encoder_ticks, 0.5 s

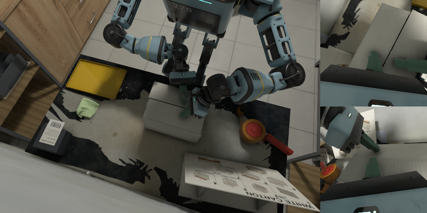R joints 91 9 -95 109 -9 -74 84, 504 125 924, 84 46 -29, 48 -88 0, 0. L joints 88 43 -60 106 68 -72 -15, 568 147 924, 37 -40 -84, -90 -38 -21, 0. Torso joints 410. Base. Camera 883 200 1727, -35 -18 -92, -41 91 -2
3080,2154,969,3294,1944,1212,3008,0,3045,2540,1368,3258,2822,1230,1878,0,410,0,0,2048

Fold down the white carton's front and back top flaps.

3082,2202,980,3257,1940,1296,3017,0,3040,2539,1363,3256,2823,1231,1876,0,410,0,0,2048
